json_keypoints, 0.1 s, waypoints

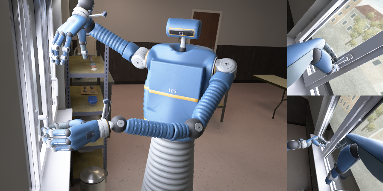R 590 -417 1633, 0 0 -100, 100 0 0, 154, tips 26 -17 196, 37 167 199, 7 168 200, -22 168 194. L 866 -330 1360, 23 -97 -10, -97 -24 4, 14, tips 26 -53 198, 37 -93 199, 7 -94 199, -22 -91 193. Camera 1560 432 1881, -86 -39 -33, -43 90 7
{"right": {"points": [590.5, -417.4, 1753.3, 503.5, -417.2, 1633.4, 677.1, -417.3, 1633.2], "thumb": [26.4, -17.4, 196.4], "index": [37.1, 167.0, 198.5], "middle": [7.0, 167.8, 199.6], "ring": [-22.0, 168.4, 193.7]}, "left": {"points": [837.6, -213.7, 1371.7, 849.0, -333.8, 1360.3, 882.3, -325.6, 1358.8], "thumb": [25.7, -53.3, 197.9], "index": [37.1, -93.2, 199.2], "middle": [6.9, -93.8, 199.1], "ring": [-22.0, -90.5, 193.5]}}

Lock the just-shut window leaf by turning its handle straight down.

{"right": {"points": [591.3, -419.2, 1753.3, 504.4, -419.1, 1633.4, 678.0, -419.2, 1633.2], "thumb": [26.3, -17.3, 196.4]}, "left": {"points": [833.8, -204.8, 1371.3, 833.6, -327.6, 1360.6, 888.7, -314.4, 1358.5], "thumb": [25.6, -40.4, 197.9], "index": [37.1, -106.3, 199.3], "middle": [6.9, -110.0, 199.2], "ring": [-22.1, -109.5, 193.6]}}
